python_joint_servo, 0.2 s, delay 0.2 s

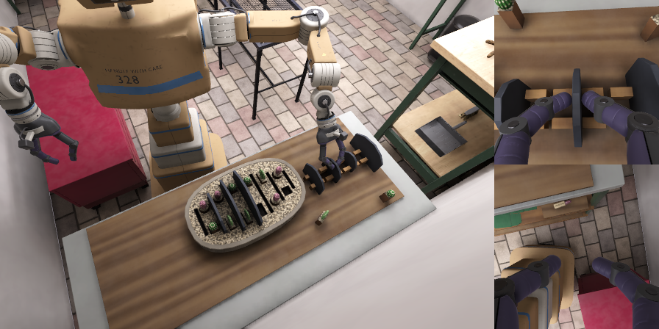R joints 150 35 -118 123 -70 29 -96, 367 -247 223, 24 0 -97, 0 -100 0, 31, tips 0 -24 146, 0 24 147. L joints 123 81 -127 97 -48 -18 -154, 485 581 85, 63 20 -75, 27 -96 -2, 9, tips 0 14 146, 0 -12 147. Torso joints 457. Base. Camera 820 168 872, -44 12 -89, 22 98 3
right.servo_j([2.616, 0.603, -2.059, 2.138, -1.221, 0.505, -1.672])
right.gripper.move(0.031)
right.move_thumb(0.000, -0.024, 0.146)
right.move_index(0.000, 0.024, 0.147)
left.servo_j([2.147, 1.406, -2.213, 1.699, -0.833, -0.309, -2.683])
left.gripper.move(0.009)
left.move_thumb(0.000, 0.014, 0.146)
left.move_index(0.000, -0.012, 0.147)
torso.move(0.457)
base.move(0.000, 0.000, 0.000)

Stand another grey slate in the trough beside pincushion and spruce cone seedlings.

right.move_thumb(0.000, -0.023, 0.146)
left.gripper.move(0.000)
left.move_thumb(0.000, -0.002, 0.140)
left.move_index(0.000, 0.009, 0.137)
